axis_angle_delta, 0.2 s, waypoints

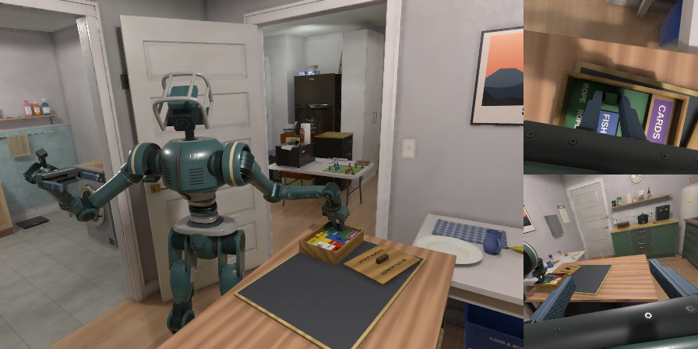R 442 -192 428, 17 98 -7, 98 -17 3, 110. L -142 608 61, -33 17 -93, 45 89 0, 26. Base. Camera 1216 635 685, -93 -26 -26, -26 97 -5

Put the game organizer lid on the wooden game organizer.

right position: 0.0 0.0 0.0
left position: 0.0 0.0 0.1; rotation: -0.05 -0.05 1.00 0.2
base: 0.0 0.0 0.0
